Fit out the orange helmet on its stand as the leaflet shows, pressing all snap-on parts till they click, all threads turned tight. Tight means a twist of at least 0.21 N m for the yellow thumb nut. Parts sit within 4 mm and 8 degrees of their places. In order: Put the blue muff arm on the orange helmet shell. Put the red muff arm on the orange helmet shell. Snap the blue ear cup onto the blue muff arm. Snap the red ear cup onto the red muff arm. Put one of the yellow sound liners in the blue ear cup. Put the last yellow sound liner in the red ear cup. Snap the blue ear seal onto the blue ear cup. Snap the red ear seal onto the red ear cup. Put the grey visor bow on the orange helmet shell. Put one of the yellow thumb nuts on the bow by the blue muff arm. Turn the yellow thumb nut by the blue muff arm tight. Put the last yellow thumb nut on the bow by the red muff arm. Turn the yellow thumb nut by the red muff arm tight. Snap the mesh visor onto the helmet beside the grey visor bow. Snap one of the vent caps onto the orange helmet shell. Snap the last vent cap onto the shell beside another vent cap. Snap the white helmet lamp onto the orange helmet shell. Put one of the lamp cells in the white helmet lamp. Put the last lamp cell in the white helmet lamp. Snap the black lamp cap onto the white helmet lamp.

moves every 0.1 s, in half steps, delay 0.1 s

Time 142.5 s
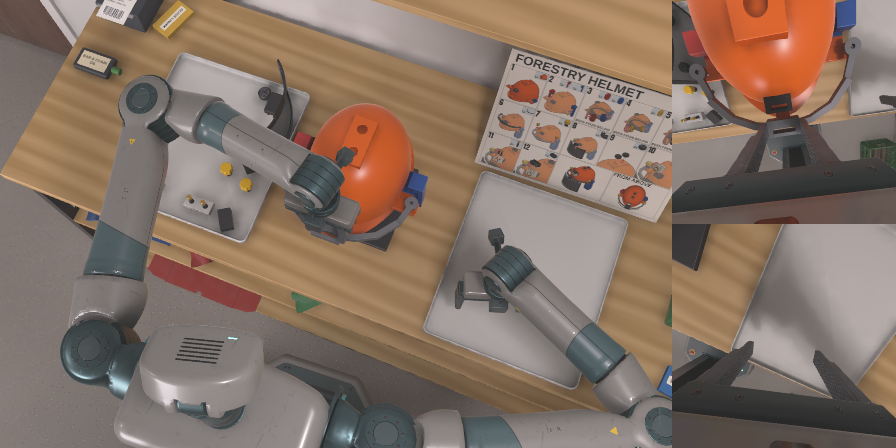C571 R557898336500600500600500494111e608827268 L476865365499600500593501462059e402808403

L497512498
L497512498
L497512498
L497514498
L498514499
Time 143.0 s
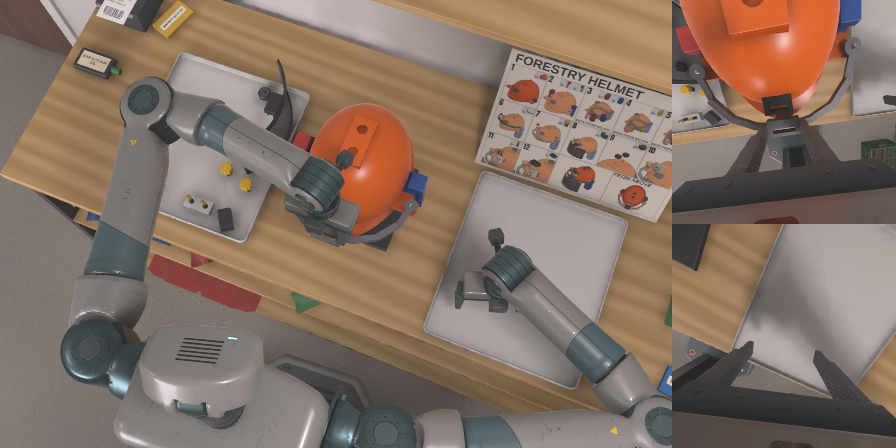C571 R557898336500600500600500494111e608827268 L476867365499600500593501462059e402809403

L498512499
L498508499
hold
hold
L497500498499500502500
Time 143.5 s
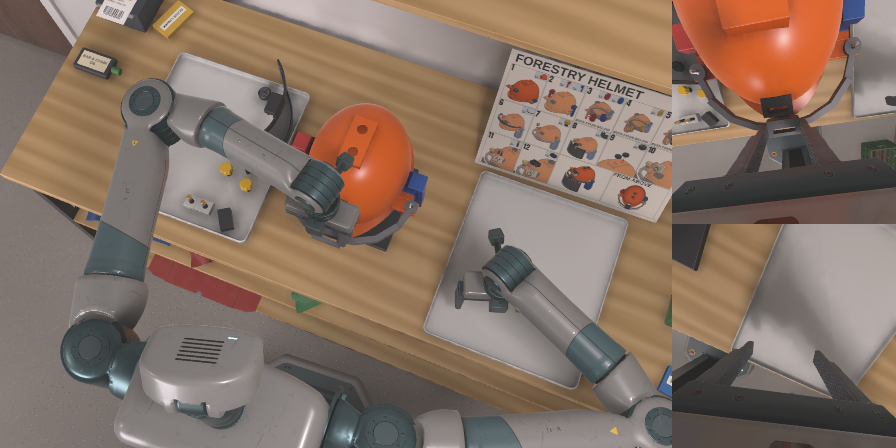C571 R557898336500600500600500494111e608827268 L476869365500600500593500462059e401811403

hold
hold
L497500498499500502513
hold
hold
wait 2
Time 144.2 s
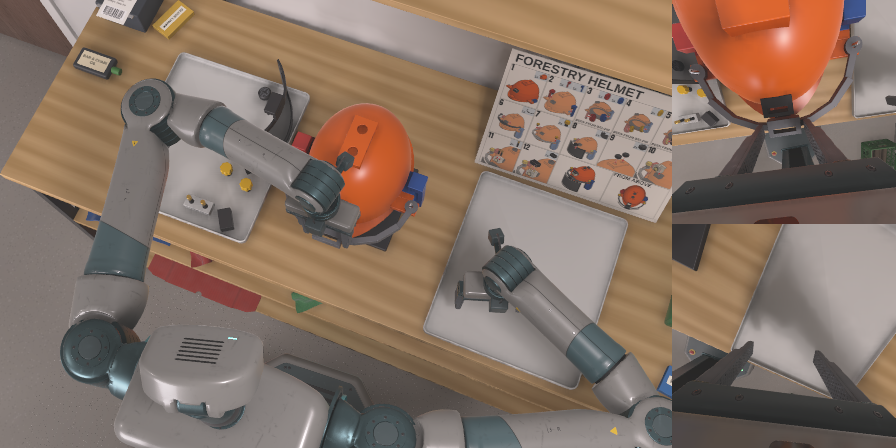C571 R557898336500600500600500494111e608827268 L476869365499600500593501462072e402811403

hold
L497476498
L493454501500496500500
L471432507500470500500
L445424512498438499468
L410432525497408498500e395448503
L385450536497388498500
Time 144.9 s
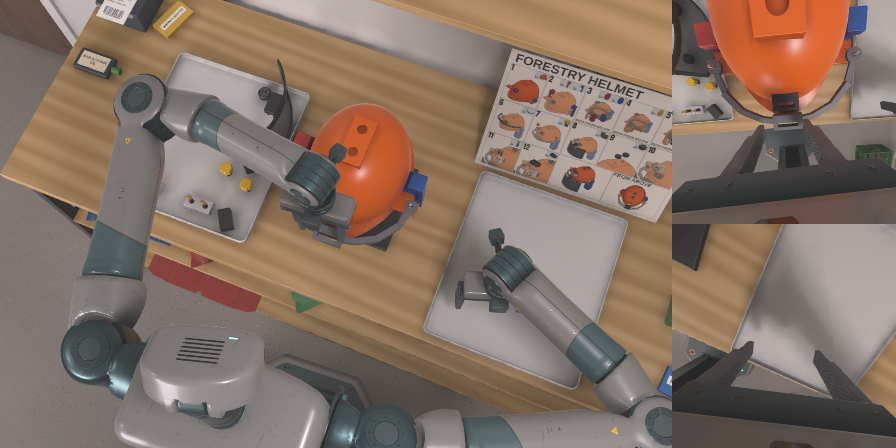C571 R557898336500600500600500494111e608827268 L472860366500600499598500480041e394803404

L371478549497378498500
L369508557496374500500
L375536567495376502500
L383558574496378502500
L389576582498384503500
